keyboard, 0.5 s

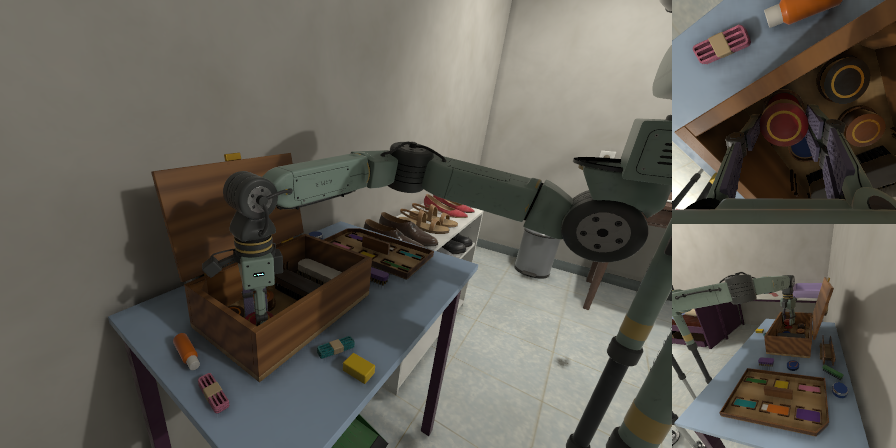R -134 390 493, 0 100 0, -38 0 93, 55. Base. Camera 456, 1 36 93, 100 -3 0

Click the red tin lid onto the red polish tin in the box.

> f27 s1 x8
